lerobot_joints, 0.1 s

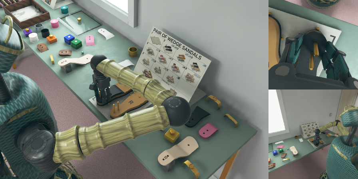R joints 104 31 84 130 -80 -84 97, 496 16 48, 0 0 -100, 0 100 0, 57. Torso joints 474. Base. Camera -60 -898 1138, 46 54 -70, 76 -65 0
{"j1.pos": 103.6, "j2.pos": 31.5, "j3.pos": 84.1, "j4.pos": 129.9, "j5.pos": -80.3, "j6.pos": -83.6, "j7.pos": 97.1, "grip.pos": 51, "t1.pos": 473.7, "forward.pos": 0.0, "left.pos": 0.0, "turn_left.pos": 0.0}

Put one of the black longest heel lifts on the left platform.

{"j1.pos": 103.6, "j2.pos": 31.4, "j3.pos": 84.1, "j4.pos": 129.8, "j5.pos": -80.3, "j6.pos": -83.6, "j7.pos": 97.0, "grip.pos": 63, "t1.pos": 473.7, "forward.pos": 0.0, "left.pos": 0.0, "turn_left.pos": 0.0}
